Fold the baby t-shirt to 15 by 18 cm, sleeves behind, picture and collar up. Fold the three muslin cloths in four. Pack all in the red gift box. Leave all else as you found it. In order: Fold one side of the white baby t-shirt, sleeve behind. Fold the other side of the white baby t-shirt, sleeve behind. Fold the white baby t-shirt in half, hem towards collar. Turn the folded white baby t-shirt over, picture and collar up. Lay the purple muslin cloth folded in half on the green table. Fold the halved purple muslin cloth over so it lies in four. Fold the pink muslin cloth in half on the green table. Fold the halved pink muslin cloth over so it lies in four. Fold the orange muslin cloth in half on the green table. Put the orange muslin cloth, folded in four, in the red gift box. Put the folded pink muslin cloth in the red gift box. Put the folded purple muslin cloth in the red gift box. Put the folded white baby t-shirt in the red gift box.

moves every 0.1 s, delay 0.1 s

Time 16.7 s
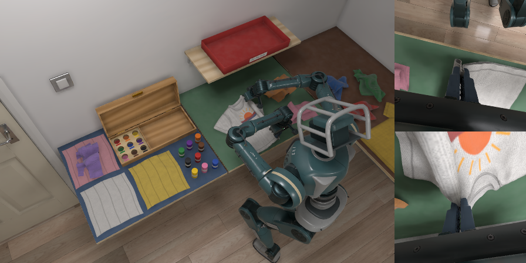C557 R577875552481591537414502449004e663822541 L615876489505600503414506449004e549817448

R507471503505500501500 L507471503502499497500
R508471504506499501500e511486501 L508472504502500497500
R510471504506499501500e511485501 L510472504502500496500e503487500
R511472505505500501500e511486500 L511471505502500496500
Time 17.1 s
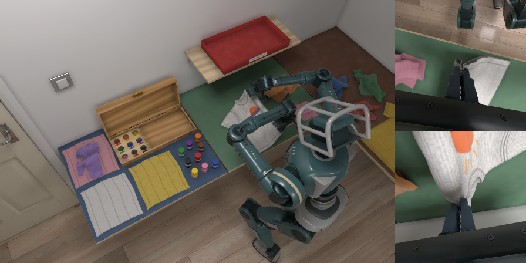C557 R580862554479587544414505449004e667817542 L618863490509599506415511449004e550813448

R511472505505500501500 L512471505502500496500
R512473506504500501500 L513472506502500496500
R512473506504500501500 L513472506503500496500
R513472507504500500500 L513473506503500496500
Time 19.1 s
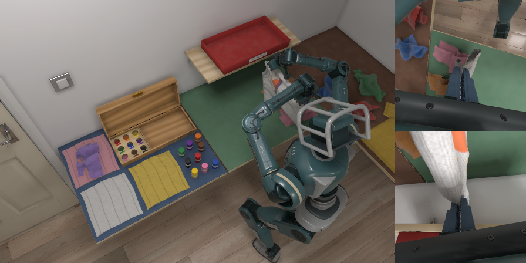C557 R602817564483581556416517449004e682800539 L640818501532593520420537452004e564795452

hold
hold
hold
hold
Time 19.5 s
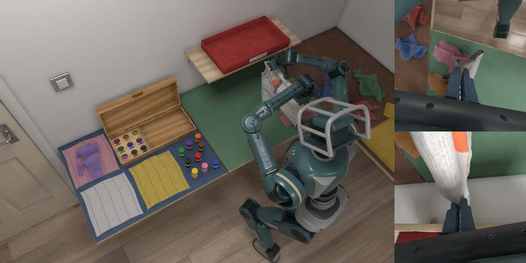C557 R602817564483581556416517449004e682800539 L640818501532593520420537452004e564795452

hold
hold
hold
hold
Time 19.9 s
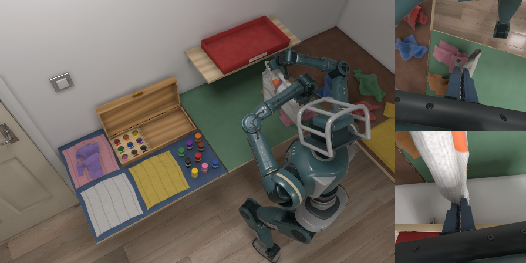C557 R602817564483581556416517449004e682800539 L640818501532593520420537452004e564795452

hold
hold
hold
R495503498501500499500 L496503498500500499500
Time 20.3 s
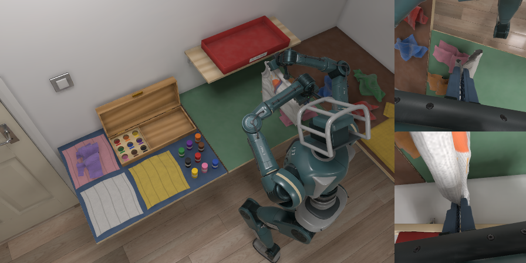C557 R602817564483581556416517449004e682800539 L640818501532593520420537452004e564795452

R490507495502500498500 L491507496
R485512493502500497500 L485512493501500498500
R482515491502500497500 L482515491
R481517491502500497500 L481516490
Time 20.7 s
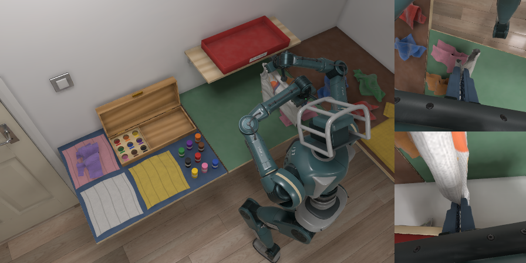C557 R598820563485580558416520450004e678800539 L636821499533592520421539452004e559797450

R482517491502500497500 L482516490500501498500
R482517491502500497500 L483517491501501498500
R482517491502500497500 L482517491501500498500
R483517491502500497500 L482517491
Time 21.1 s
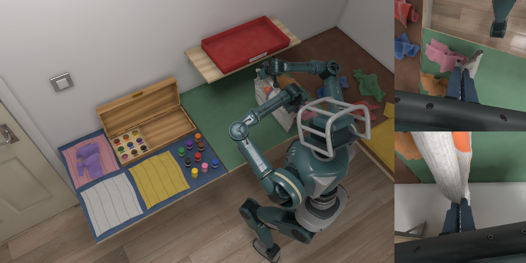C557 R590827559489579560417526450004e669801540 L628828495535591521422541453004e549804446

R483518491501500497500e480501497 L483518491501500498500
R483519492501500497500e481502497 L484519491
R483518492501500498500e481504497 L484519491501500498500
R484519492501500498500e479505496 L484518492501500498500
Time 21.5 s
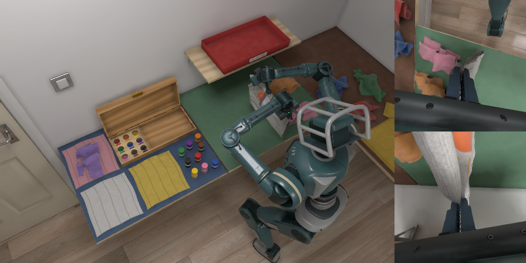C557 R583835555493578562418531451004e660802539 L621836492537590522423543454004e541811441

R484519491500500497500 L483519491501500498500
R484519491500500497500 L484519491501500498500
R484519492501500498500 L484519491501500498500
R484519492501500498500 L484519491501500497500
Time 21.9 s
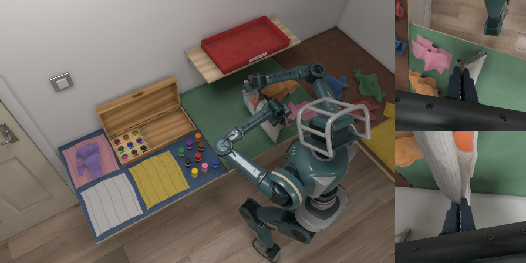C557 R576843552496578562419534452004e651805537 L613844488540589524424546454004e533818434

R484520491500500497500 L484520491502500497500
R484519491 L485519491
R484519491501500498500 L485519491501500498500
R485519491501500498500 L485519491501500497500
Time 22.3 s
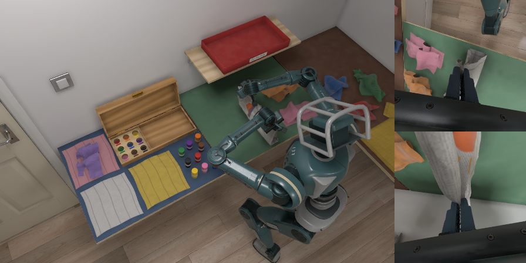C557 R568852548499578562420537452004e643809534 L607853485542587526426550455004e527826425

R484520491501500497500 L484519490501500497500
R484519491 L485519490501500498500
R485520491501500498500e480507488 L485520491502500498500e492511475
R485520491501501498500 L485520491502501497500
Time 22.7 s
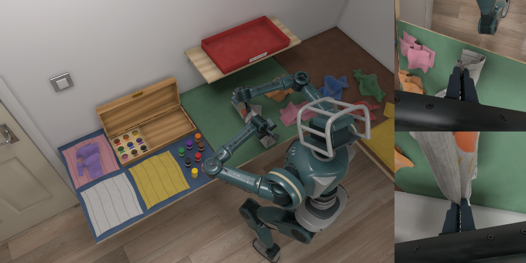C557 R562860544502577563422540453004e634813530 L600861481545585527427553456004e523833415

R485519491500501498500 L485519490502500497500
R484519491500500498500 L485519490501500497500
R485519491501500498500 L485519491501500498500
R485520491501500498500 L485520491502500497500
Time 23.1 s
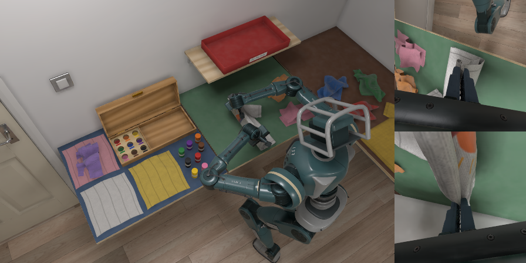C557 R556867541504577564422543454004e625817525 L594868477548583529429556458004e520839404

R484520491500500498500 L485520490502500497500
R484519491500500498500 L485519490502500496500
R485519491501500498500 L486519491502500496500
R485520491501500498500 L485520491503500496500
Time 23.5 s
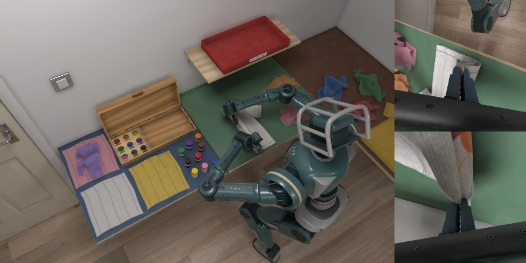C557 R548877536508577564424546454004e617823517 L586878473552579531432561459004e519844392

R485520491 L486519491503500496500
R488515493500500499500 L489515492502500496500
R492510495500500499500 L492510495501500497500
R496505498 L496505498
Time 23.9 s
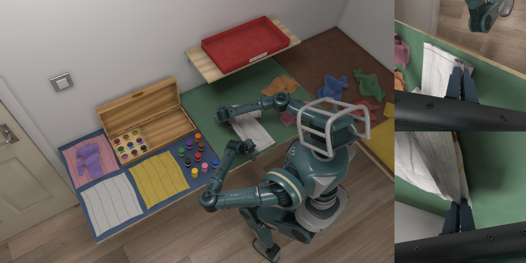C557 R543885533510576564425548455004e611828508 L581886469557575534435566462004e520847382

L499502499
R500500500
hold
hold
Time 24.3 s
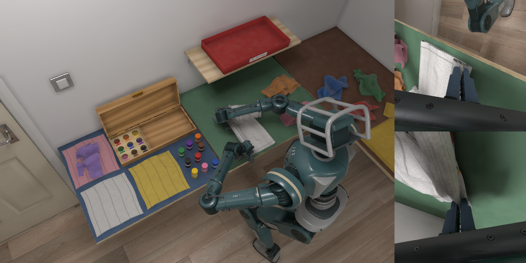C557 R542886532510576564425548455004e610829506 L579887469557574534436567462004e520848380

R495500498500500502500 L496500497
R490500495499500504500 L491500494
R488501492498499505500 L488501492
R488501493498499505500 L488501493
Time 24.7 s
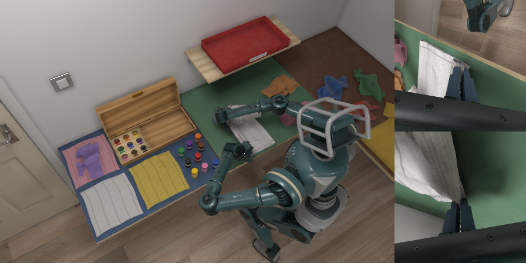C557 R540886531508577564424546455004e609829505 L578887468557574534436567462004e520847378

R488501493499499506500 L489501493
R489500493499499506500e497497497 L490500493
R493500495 L494500496
hold
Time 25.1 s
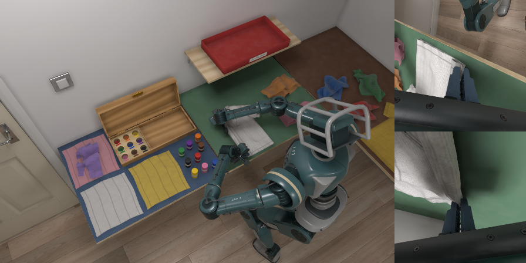C557 R535887528501578562421538452004e608829504 L573887465557574534436567462004e520846374

L500501500
hold
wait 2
R500500501500500500516 L500500500500500500516
hold
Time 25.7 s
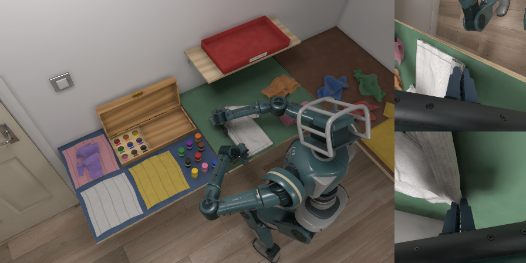C557 R534886527500579562421538452004e608829503 L572887464557574534436567462004e520846373

hold
hold
hold
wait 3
R497500497499500502500 L496500498
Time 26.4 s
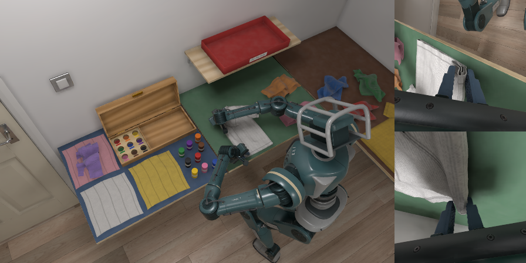C557 R534886528500579562421538452020e608829503 L572887464557574534436567462020e520846373

R493500495498500505500 L492500495
R490499493497500506500 L489499493
R490498492497500506500 L489498493
R493496492498499504500 L490496494
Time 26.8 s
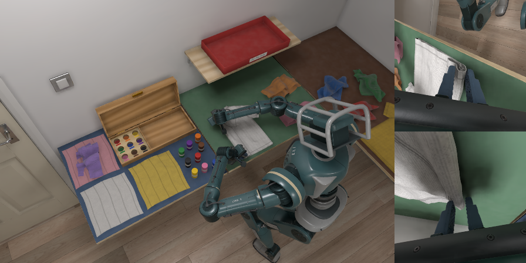C557 R531886526495580559418531451020e608829503 L569887462557574534436567462020e520845371

R496495494499498502500 L492494495501501501500
R499492495499497500500 L494491496501503503500
R502489494499495499500 L495489497501505505500
R503486493499493498500 L496485498502507507500
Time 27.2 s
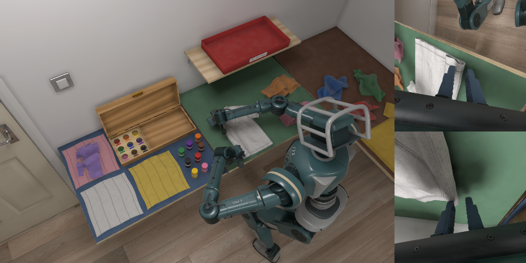C557 R529883523491581558419528448020e608828504 L565884460556576533433565464020e520843368

R504485492498493498500 L497483498502507508500
R503486493498494497500 L498485499502506507500
R503490495499496498500 L499489500501505505500
R501495497500498499500
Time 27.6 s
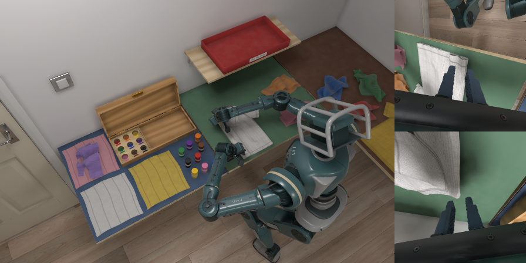C557 R531878520488583555426529440020e610824508 L564878460551580531424559473020e519839370

hold
R500500500
hold
R501500501499500500515 L501499500500500501511
R506497501498498501500 L503497502501503503500
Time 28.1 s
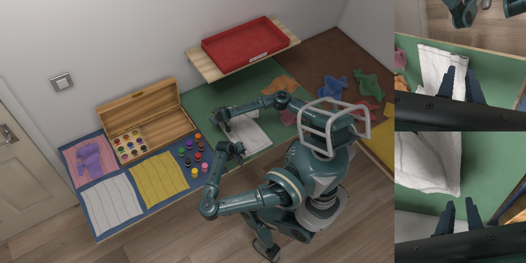C557 R531877519488583555426530439020e611824509 L564877460550581530423558474020e519839370

R512494502496496502500 L507495504501506505500
R519492504494495503500e523491530 L511493507501509508500
R523492505492494503500 L514493509501511511500e495493529
R525492506492493503500 L515493509501513512500
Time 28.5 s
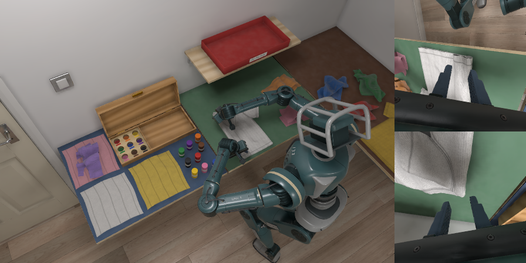C557 R536875520483585550429524434035e617822517 L567875461547584527417552481031e518839376

R525492506492492503500 L515493509502513511500
R524494506493492503500 L515495509502513510500
R524494506493493503500 L515495510501513510500
R524496506494493502500 L515496510501514510500
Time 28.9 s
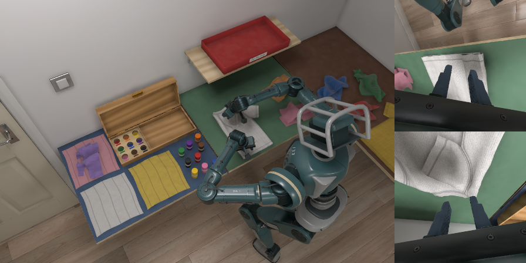C557 R546871523474589537436513424035e632820529 L573872465537590522407538499031e517836389

R524496506494492502500 L515497510501514509500
R523497506495492501500 L516498510501514508500
R523498507496492501500 L516499511501514508500
R523499507496492500500 L516499511501514508500
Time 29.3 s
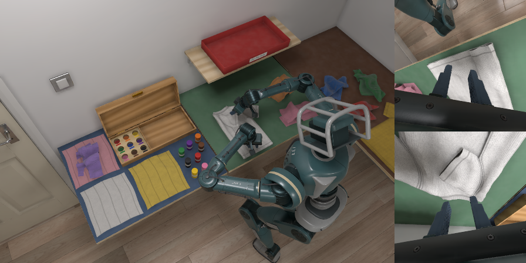C557 R556870525467591526445504417035e646821537 L580871469528595516405525519031e519833403

R523500508497492500500 L516499510500514507500
R522500508498491500500 L516500510500515507500
R523501508499491499500 L516501511500516507500
R522502509499491499500 L517502512500516506500
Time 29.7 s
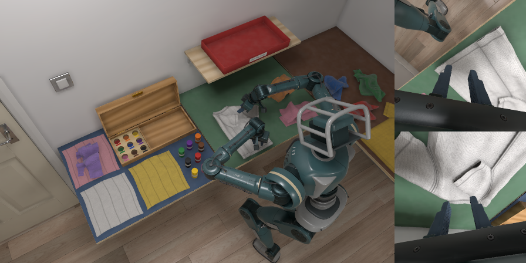C557 R566869528464591518456500410035e659822541 L587871474520597512409514540031e523831416

R523504509499490499500 L518504513500517506500
R523506510500490499500 L518506513500518506500
R523507509500490499500e527498502 L517507513499518506500
R522508509500490499500e525499501 L517508514499517505500e518495525
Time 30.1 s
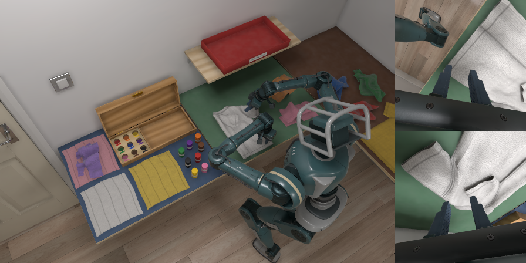C557 R576871532463592512469499405035e671824542 L595873479513599507421506561031e530829428

R521509509500490499500 L517509513499516505500
R520510509500491499500 L516509513500515505500
R520513509500492499500 L515512512499513505500
R518516508500493499500 L514515511499510505500
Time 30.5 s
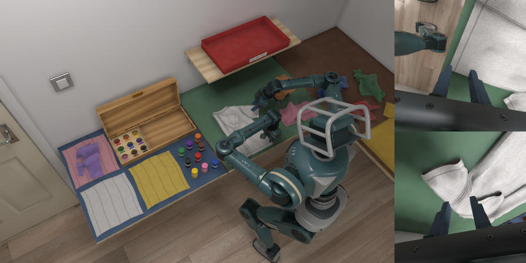C557 R585875536462593506483500401035e681824542 L602876484507600503438502579031e538828439

R516519506500495499500 L513518509498508504500
R511519504500496500500 L509518507498505503500
R507516503 L506515505499502502500
R503509502501499500500 L503509502
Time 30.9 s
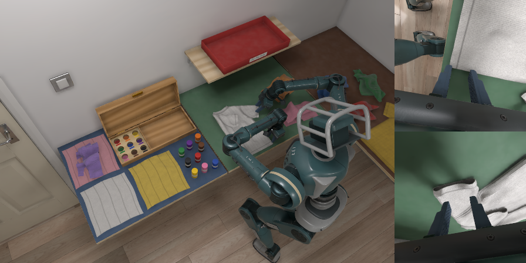C557 R592882539463593503492500400035e688827541 L608883488501600500448500586031e546829445

R501504501
hold
R500500500
L500500500
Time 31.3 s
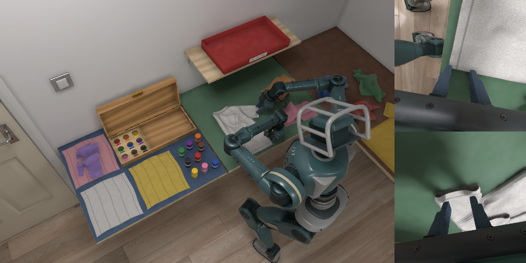C557 R593885539463593503493500400035e689828540 L608886489500600500449500586031e547831446

R500501500 L500502500
R500503500 L500504500
R500505500 L500505501
R500506501 L499506501
R500507501 L499506500
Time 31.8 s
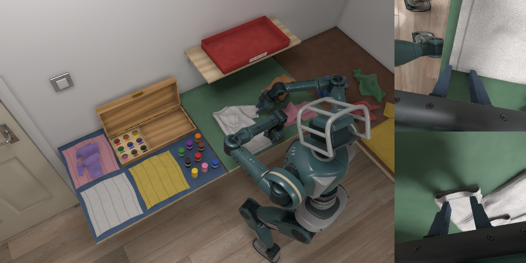C557 R593886539463593503493501400035e689828540 L608887489500600500448500586031e547831446

R500508500 L499507500
R500507500 L500507500
R501507500 L500507501
R500505500 L500505501
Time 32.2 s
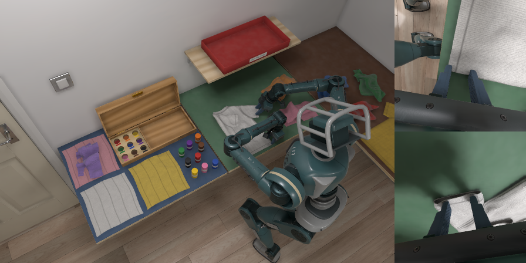C557 R593889539463593503493500400035e689829540 L608890489500600500448500586031e547833446

R500503501 L500503500
R500502501 L500503500
hold
hold
R500502500499500500490 L499503502500500500490
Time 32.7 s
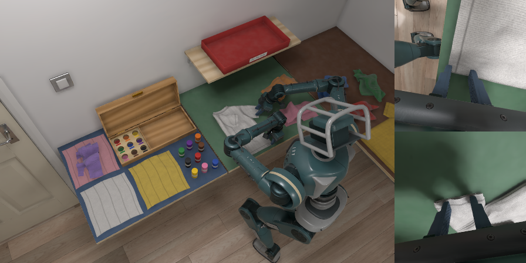C557 R593890539463593503493501400035e689830540 L608891489500600500448500586031e547833446

R500502500499500500490 L499503503500500500490
R501502501500500500490 L499503502500500500490
L499503500500501500495
L499503500
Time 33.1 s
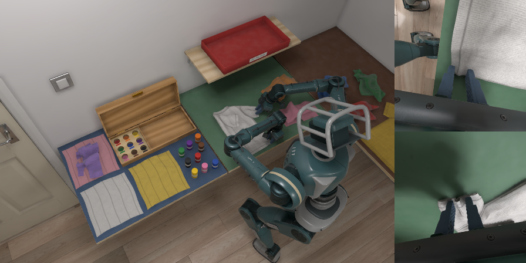C557 R593890540462593503493500400020e689830540 L608891490500600500448500586021e547833446

R500502500 L499503500500500500500
hold
hold
R501502500500500499490 L499503501500500500491
R501502500500500499490 L499503501500500500491
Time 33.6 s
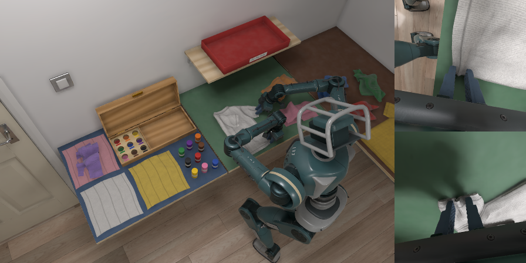C557 R593890540462593503493500400020e689830540 L608891490500600500449500586017e547833446

R500502500500500500493 L499503501
R500501500499500500495 L499503501500500500495
hold
hold
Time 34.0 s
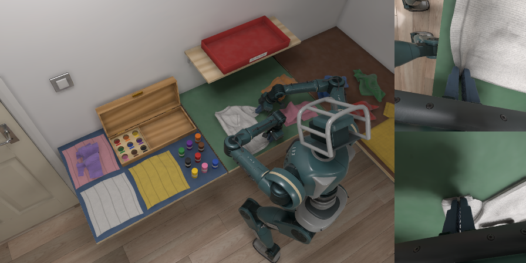C557 R593890539462593503493500400004e689830540 L608891490500600500449500586004e547833446

hold
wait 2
R499497500500499498500 L499501500
R498492499500497497500 L498499499501500499500
R496486498500494496500 L498496499501500498500
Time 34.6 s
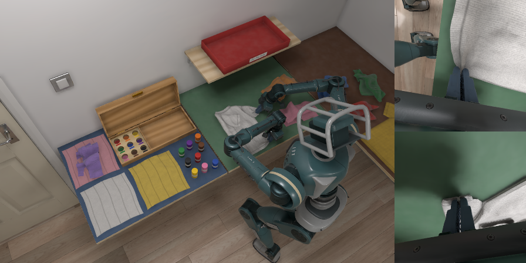C557 R593890539464593502494500400004e689830540 L608891490500600500449500586003e547833446

R495483497500492495500 L498493498502500497500
R493483496501491494500 L497491498502500497500
R493484496501491494500e481490502 L496492498502500497500
R492486495501491494500e482489502 L497494498502500497500
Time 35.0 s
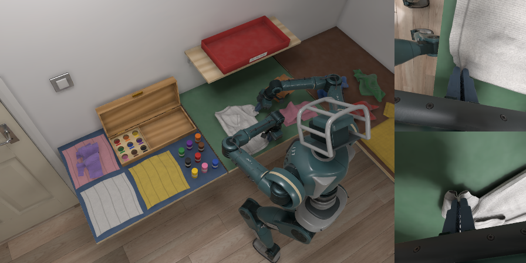C557 R591884538470595499504500400004e683827541 L606888490504600503449500586003e544833443

R492488495501491494500 L497495497502500496500
R491490494502490494500 L496495496502500495500
R489489493502489494500 L496493497503500495500
R488490492502488493500 L496495496503500495500
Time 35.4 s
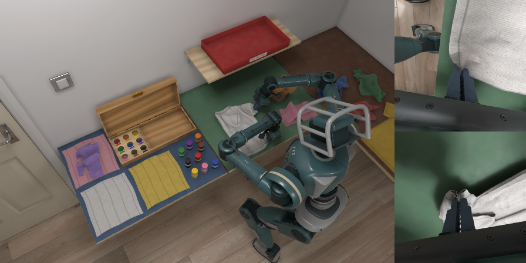C557 R587878536479598496518500402004e675823542 L605885489510599506449500586003e540833440

R486491492502487493500 L495495496503500494500
R486492492503487493500 L494496496504500493500
R486494491503487493500 L495497496504500493500
R486495491503488493500 L495497496504500493500
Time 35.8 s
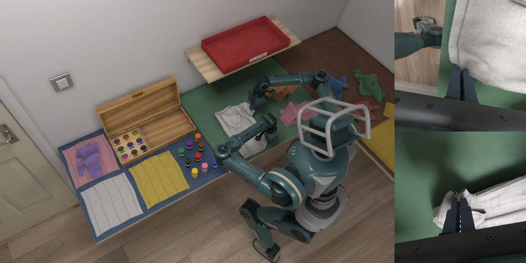C557 R582874532490599496536500407004e663821541 L603883487518598511449500586003e535834434

R486497492504488493500 L495498496504500494500
R487499492505488493500 L495500496503500494500
R488501492505488494500 L495500497503500494500
R488502493505488494500 L495500497503500494500
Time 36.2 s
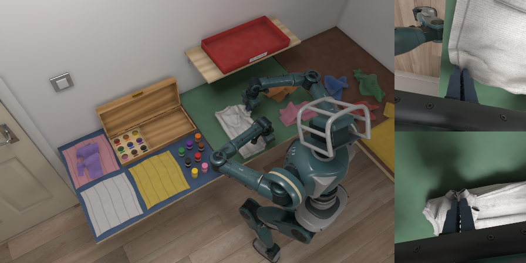C557 R576872529501600501553500415004e651818538 L600883485527595516449500586003e530837426

R488503493505488494500 L495501496504500494500
R487504492506488494500 L495501496504500494500
R488505493506488494500 L495500496503500494500
R489506493506489494500e478495487 L495500497503500494500
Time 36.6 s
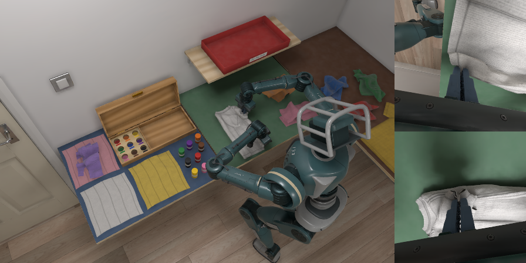C557 R570873525509599509567501426004e640817534 L598883484536591521449500586003e527841419

R489506493506489494500 L496501497504500494500
R489506493507489495500 L495502497504500494500
R490507494507489495500 L495501497503500494500
R491509494508489495500 L496502496503500494500e496504483
